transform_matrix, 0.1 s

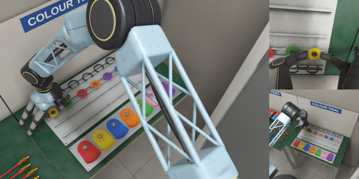R 795 90 4, 0 2 -100, -14 99 2, 35, tips 0 -30 158, 30 124 157, 0 28 161, -30 125 157. Camera 186 172 951, 44 -38 -81, -58 -81 6
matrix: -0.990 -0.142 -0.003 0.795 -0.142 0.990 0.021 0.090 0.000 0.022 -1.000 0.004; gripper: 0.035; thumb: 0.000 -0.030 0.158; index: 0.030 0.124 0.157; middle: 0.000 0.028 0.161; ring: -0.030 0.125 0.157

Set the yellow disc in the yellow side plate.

matrix: -0.990 -0.142 -0.003 0.795 -0.142 0.990 0.021 0.090 0.000 0.021 -1.000 0.004; gripper: 0.020; thumb: 0.000 -0.030 0.157; index: 0.030 0.121 0.159; middle: 0.000 0.024 0.158; ring: -0.030 0.121 0.160
